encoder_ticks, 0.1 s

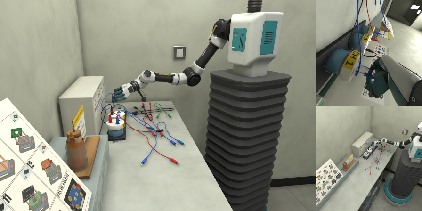R joints 16 24 83 66 -32 -119, 638 -352 121, 89 -32 -33, 35 93 5, 1, tips 17 34 107, 19 54 109, 6 46 62, -10 43 55, -22 42 50. Torso joints 452. Base. Camera 953 867 512, -42 -85 -33, -89 45 0
2236,2318,2990,2798,1690,690,1,17,34,107,19,54,109,6,46,62,-10,43,55,-22,42,50,452,0,0,2048

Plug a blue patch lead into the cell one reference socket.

2234,2317,2980,2819,1698,663,0,18,45,100,22,40,100,6,46,62,-10,43,55,-22,43,51,452,0,0,2048
